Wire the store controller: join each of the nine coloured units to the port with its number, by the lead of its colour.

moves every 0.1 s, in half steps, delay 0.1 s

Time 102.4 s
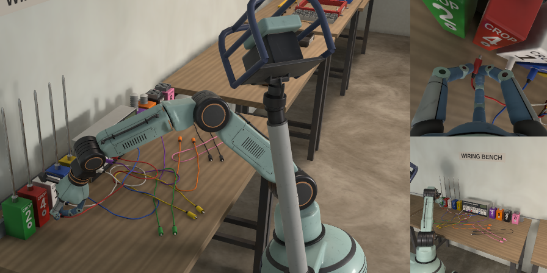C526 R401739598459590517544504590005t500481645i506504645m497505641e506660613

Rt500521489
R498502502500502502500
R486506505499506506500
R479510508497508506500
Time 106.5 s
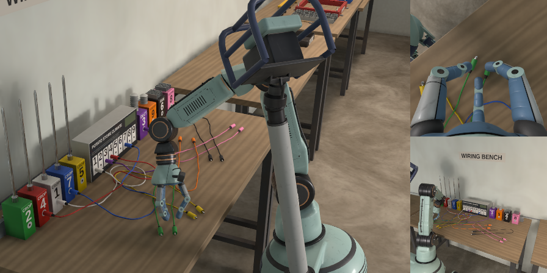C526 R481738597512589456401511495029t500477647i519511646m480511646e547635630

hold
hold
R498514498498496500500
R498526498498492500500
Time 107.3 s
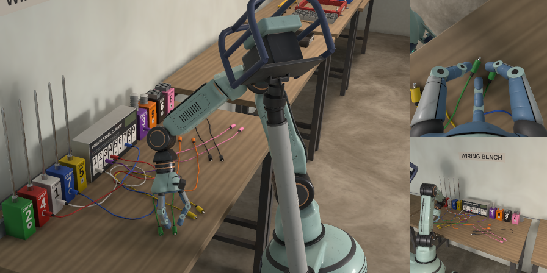C526 R482744597515588456401512491029t500477647i519511646m480511646e542637630

R498514500
R500516500t500505500i496498500m502498501
R502514498t500505500i496498500m501499502
R502514498t500499500i496498500m499499502
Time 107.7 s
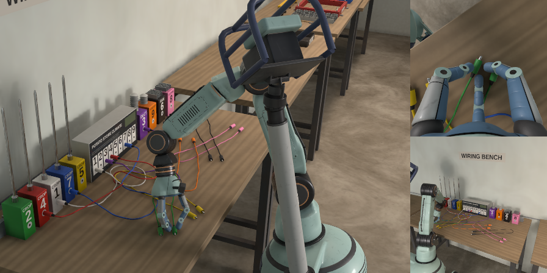C526 R482747597515589456401512491019t500482647i517510646m488508644e541637630

R500516498t500499500m499499503
R500518496i496498500m494502503
R502518496i496498500
R502520496i496498500
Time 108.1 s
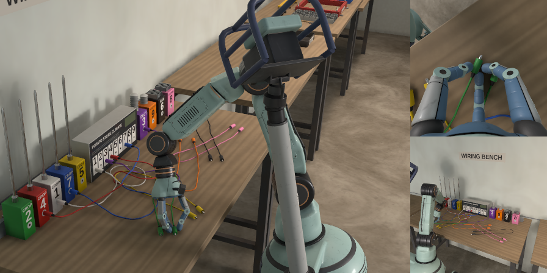C526 R481748597515589456401512491013t500479647i513508646m494505643e540638630

Ri496498500
Ri496497500
Ri496497500
Rt500502499i499499499m493502504
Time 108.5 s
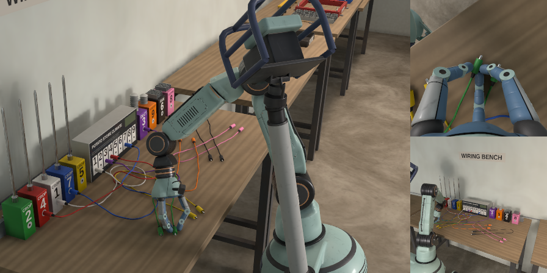C526 R482748597515588456401512491010t500480647i509505647m494505642e539638630

Rt500507497i492495495m499499501
Rt500518492i480488485m511492493
Rt500528484i469482471m522486481
R500510498t500532480i465480464m527483475
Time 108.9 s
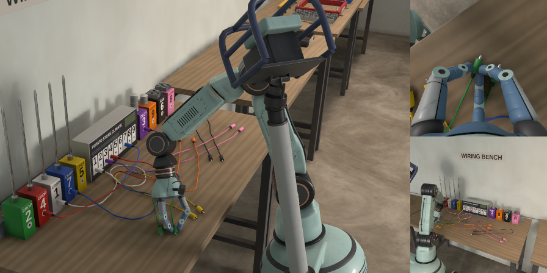C526 R482749597515588456401513491007t500480646i507504645m495505641e539638630

R500500498i466481466
R498478498
R498454496t500528483i469481469m523484478
R488442485504504504500t500522488i474484477m518486485
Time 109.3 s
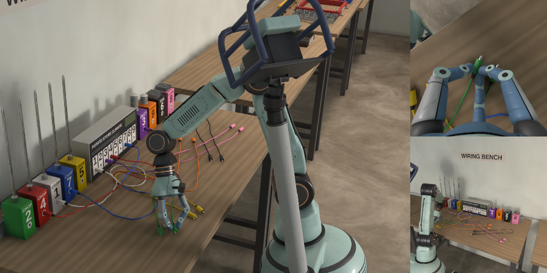C526 R481744597515589456401512491005t500482645i505504645m496505641e543637630

R471442473509512507500t500521489i476484479m517487487
R438454466518528502500
R408468465526546495500m517487486
R394480465525560493500t500523487i474484476m519486484
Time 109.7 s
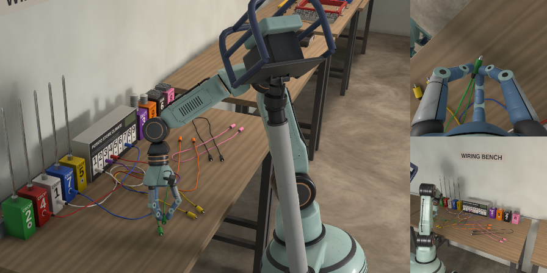C526 R472734591507593464401511508006t500482645i506504645m496505641e545636629

R394488469524570496500t500526484i471482472m522485480
R397494474522576500500t500529482i468481468m525483477
R401498478521578504500t500530481i467480466m526482475
R401500480517580508500
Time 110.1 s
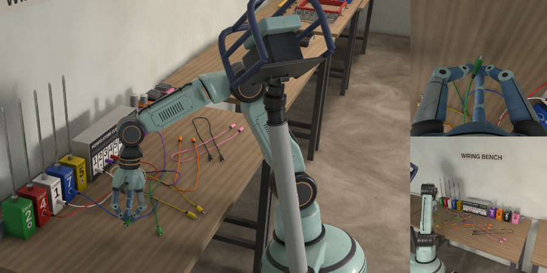C526 R446732584494598483424506564005t500482645i505504645m496505641e528643622

R399504480511584513500
R400506482508586517500
R398510484504588522500
R394514489501588526500
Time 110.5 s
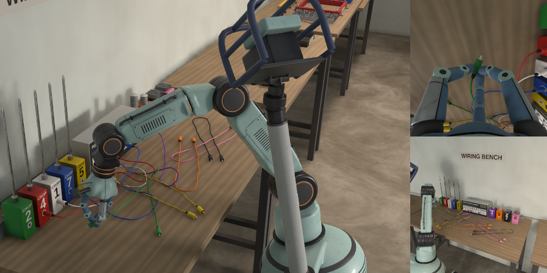C526 R426732581479598498470496595005t500482645i505504645m496505641e519649616

R391518493497586528500
R396522501493578531500
R406526506493566529500
R431522509494544521500
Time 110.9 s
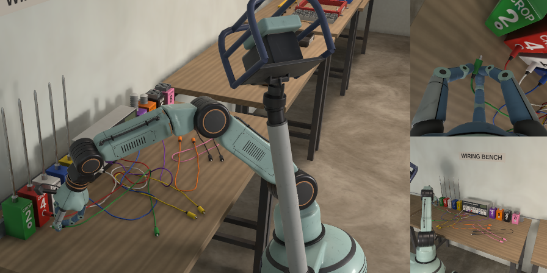C526 R402736580463592512531499595005t500482645i505504645m496505641e506661607

R457518510497522512500
R481510510t500528483i469481469m524483477
Rt500522488i474484477m518486484
R500500500500500502500t500521489i476484479m517487486
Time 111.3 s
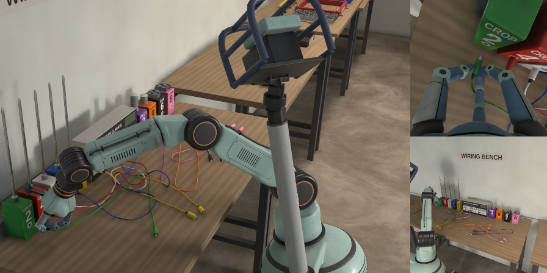C526 R394739582459590517545504589005t500482645i506504645m496505641e500669604

hold
hold
R487506507502502502500
R475510513503502506500
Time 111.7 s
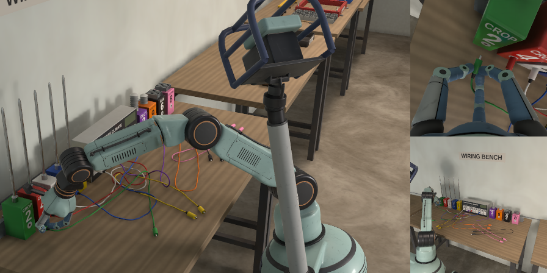C526 R394739582458589517545504589006t500482646i506504645m496505641e500669604

R477508510
R486502505
R488500503
R488500505
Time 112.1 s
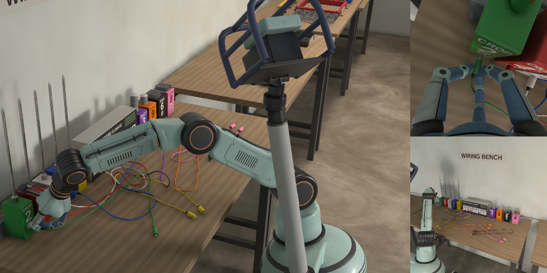C526 R389740584456588518545505589006t500482646i506504645m496505641e497673604

R489502507
R487502509t500523488i474484477m519486484
R485502510t500526485i471482472m522484480
R481502512t500529482i468481468m525482476
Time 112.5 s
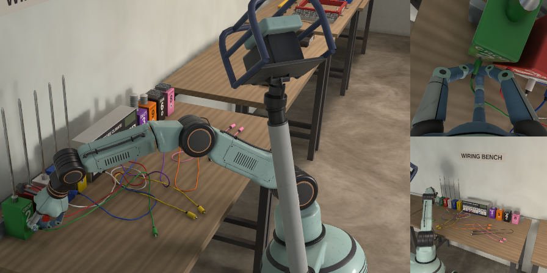C526 R388741584456588518545505589005t500482645i505504645m495505641e496675604

R479502514t500530481i467480466m526482474
R480504516i468480466m526483475
R485504514
Rt500530481
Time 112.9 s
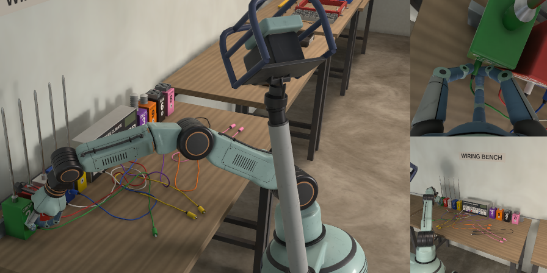C526 R386740585456588517545505589005t500482645i505504645m495505641e495677604

hold
hold
R495504507t500516492i482489486m514490490
R502502500t500499500i499500500m501500500
R504502500t500498500i501501500m498501500
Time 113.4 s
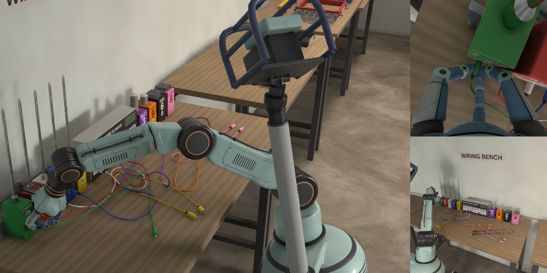C526 R386740585456588517545505589005t500482645i505504645m496505641e495676604

R504498500t500500499m499500500
R508486497t500499499i501501499m498501500
R518470496500498498500t500501499i499500499
R544460495503480490500t500497500i504503500m495503501
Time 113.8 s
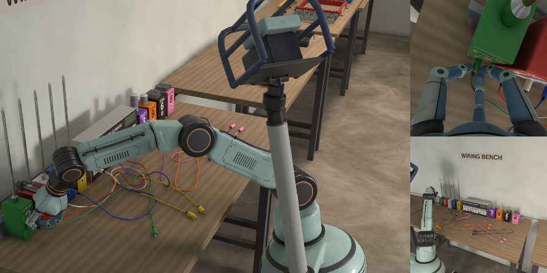C526 R389737584456588518545504589011t500479645i508505645m493506642e497673604

R572460497508458481500t500499501i510506501m492504503
R591468503511434471500i511506501m490504504
R601478508512416465500t500500501i509504501m492503503
R600486512509408467500m494502503
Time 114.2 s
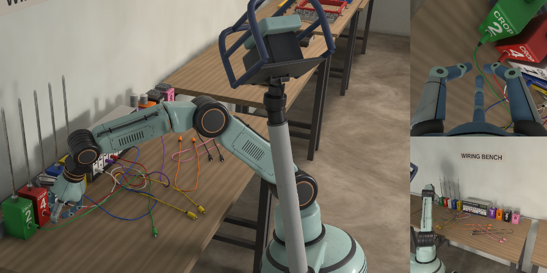C526 R405731584466594509508493599024t500478646i516510646m485510645e505662609

R598492514503406470500t500499501
R596496514497406474500
R592500515492406479500i501500500m499500500
R592504517486406483500m499500500
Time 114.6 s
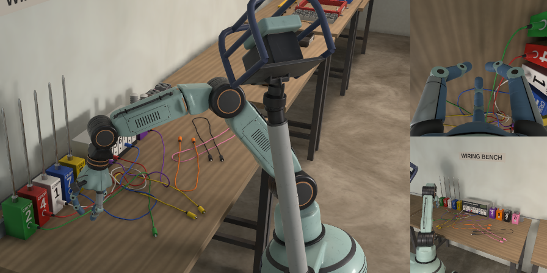C526 R427729587484598493440496580029t500477647i519511646m481512647e516650617

R592506519482408486500
R594510518477412492500
R596516518471416495500
R599524520468422497500
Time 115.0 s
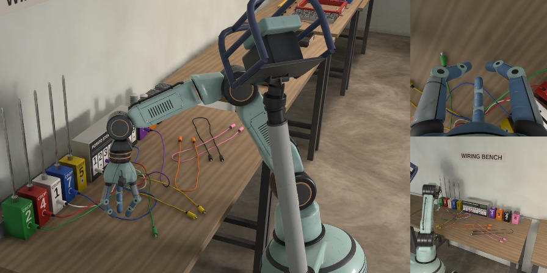C526 R448731590503596474403509524030t500477647i520511646m480512647e526644624

R593532521468432499500
R568534515476454496500
R539532508487478493500
R514522503495492494500
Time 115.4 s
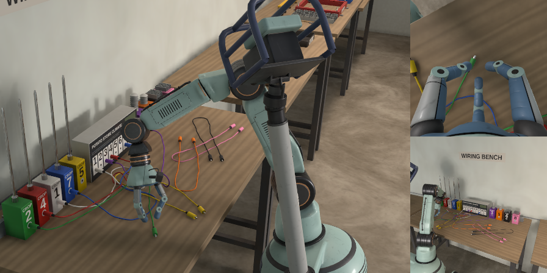C526 R466738594519589459403511479030t500477647i520511646m480512647e531641628

R504508502
hold
hold
R500512500
R500526502
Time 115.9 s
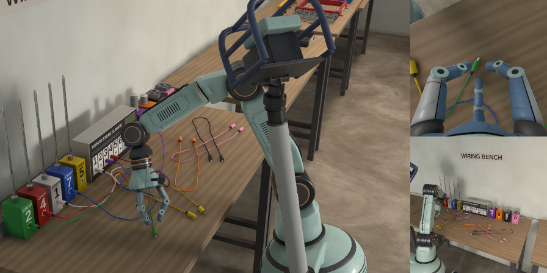C526 R467739594521589458403512478030t500477647i520511646m480512647e530642628

R500528502500502500500
R500526500
R502520500
R500516500t500505500i496498500m504497500
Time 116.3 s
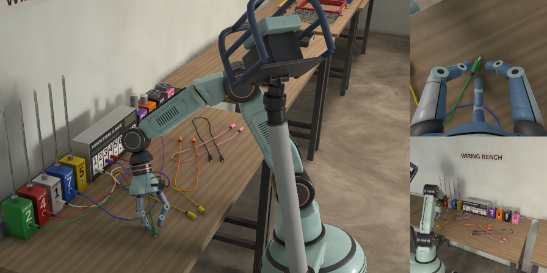C526 R467744594520589458403512479030t500477647i520511646m480512647e528643628

R500514500
R500516500t500506500m503498501
R500514500t500506500i496498500m502499501
R502514498t500501500i496498500m501499502
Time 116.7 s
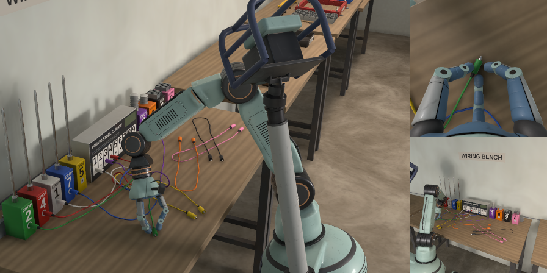C526 R467747594520589458403512479019t500482647i517510646m488507645e527644628

R500516498t500500499i496498500m500499502
R500518496i496498500m495502503
R502518496t500501499i496497500
R502518496i496497500
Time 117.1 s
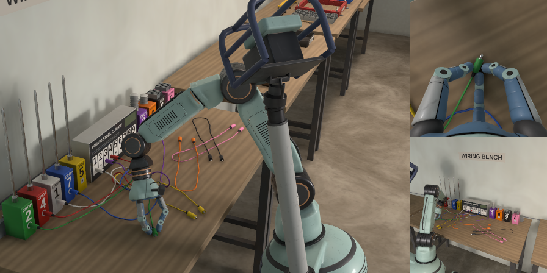C526 R467748595520589458403512479012t500480647i512507647m494505643e526644628

R502518496t500501500i496497500
Ri495497500
Rt500502499i497499498m495501503
Rt500506498i494496496m499499501
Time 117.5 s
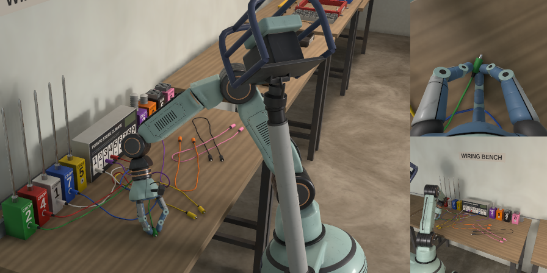C526 R467748594520589458403512479009t500480647i509505647m494505642e526644628

Rt500511495i488493491m505496497
Rt500521490i477486482m516489489
Rt500531481i467481467m526483476
R500510496t500532480i466480465m527482474
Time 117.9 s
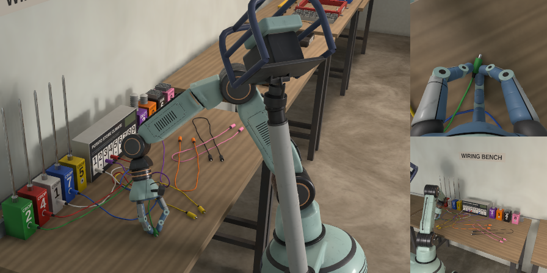C526 R467749594521588458403513479006t500481645i507504645m496505642e526644628

R500498496
R500476498i467481466
R498454502500502502500t500528483i469481469m524483476
R492444523505516506500t500522488i474484477m519486484
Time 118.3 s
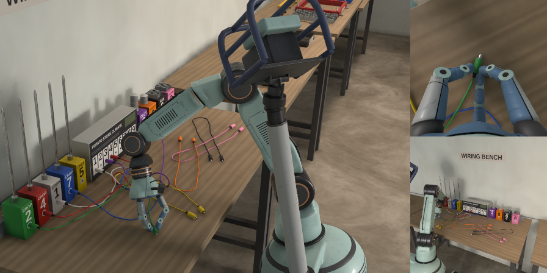C526 R467745594520589458403512479005t500483645i506504645m496505642e527644628

R485444548511534509500t500521489i475485479m518486485
R476454579519560508500
R468468600525584506500t500523487i473484476m519485483
R464480604524596504500t500526484i470482472m522484479
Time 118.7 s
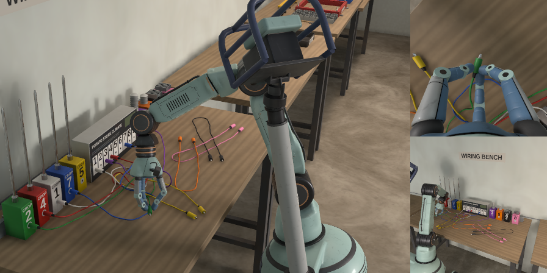C526 R462734607502593464401507514005t500482645i506504645m496505642e538638630

R462488604521598504500t500529482i468481468m525482475
R460494605515600507500t500530481i467480466m527482474
R460498605509600509500
R459502605505600512500m526481473
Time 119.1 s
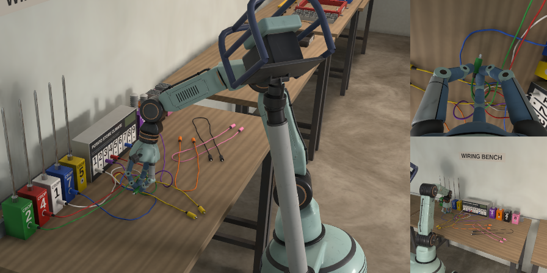C526 R453732631479596484438499578005t500483645i506504645m496505642e545636632

R455506605502600516500
R451512606498596518500
R449516606496590521500
R448522598494578521500
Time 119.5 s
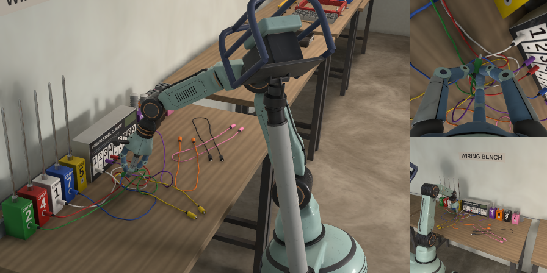C526 R442733655464593505507497600005t500483645i506504645m496505642e543637633

R448526582494562519500
R459526554495538513500
R471522531499518506500
R485514514t500528483i468481469m524482476
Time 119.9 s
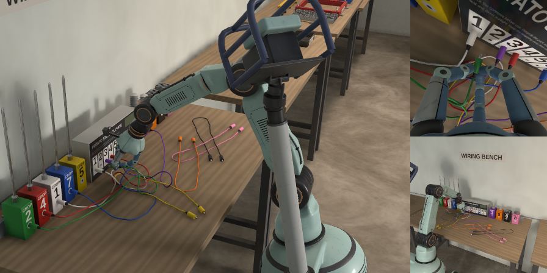C526 R432738670458589516544505590005t500483645i506504645m496505642e533641637

R494506503500502500500t500522487i474484477m519485483
Rt500521488i475485479m517487485
hold
R498502502500502502500t500522488
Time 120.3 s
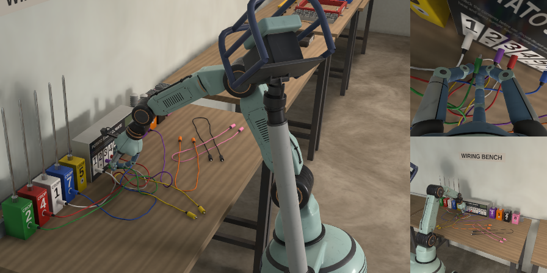C526 R431739671458589517546505589005t500483645i506505645m496505642e531642638

R486504505499508506500
R475508511497514510500
R477506510497510506500
R483502508498504502500
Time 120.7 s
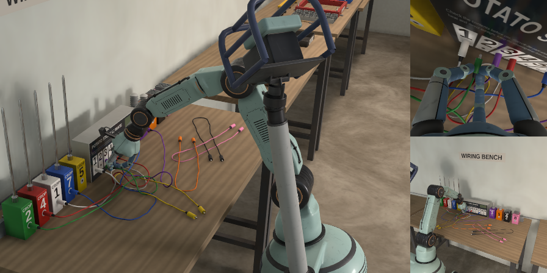C526 R427740673455588518552509585005t500483645i506505645m496505642e529644638

R486500505
R488502505
R488500505
R486500505t500523487i474484477m520486483
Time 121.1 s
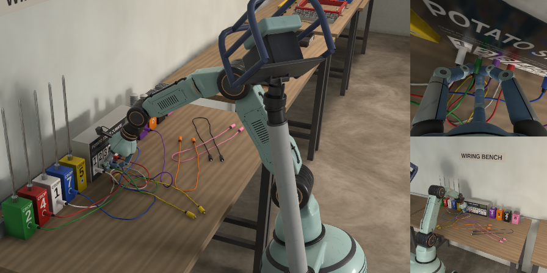C526 R425741674455588518552509585005t500483645i506505645m496505642e527645639

R485500508t500526485i471482473m523484480
R483500508t500529482i468480468m526482476
R481500510t500530481i467480466m527481474
R477502510
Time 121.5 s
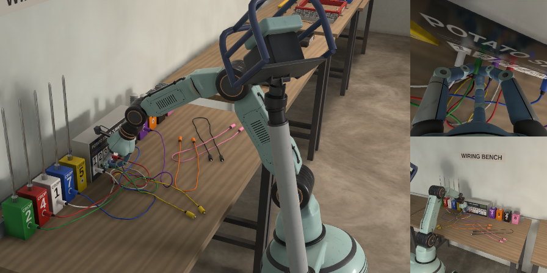C526 R423740674455588518552509585005t500483645i505505645m496506642e525646639

hold
R485502508
hold
hold
R494502505t500516492i482488486m515489489
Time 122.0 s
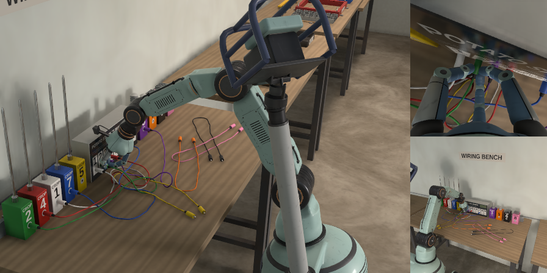C526 R423740675456588518551509585005t500483645i505505645m496506642e524647640

R502502500t500501500i499500500m501500500
R504502500t500498500i501501500m498501500
R504498500t500500499m499500500
R508486497t500499499i500501499m498501500
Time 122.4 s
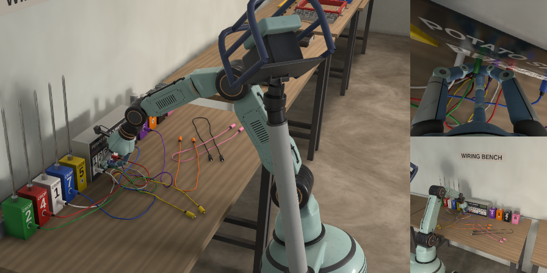C526 R423740675455587518552509585010t500480646i508506646m495507642e526646639

R517470490502498500500t500501499i499500499m500501500
R540462476505482493500t500495500i510505500m492504502
R562462457512462485500t500497501i511505501m490504503
R576468442520436476500m489504503
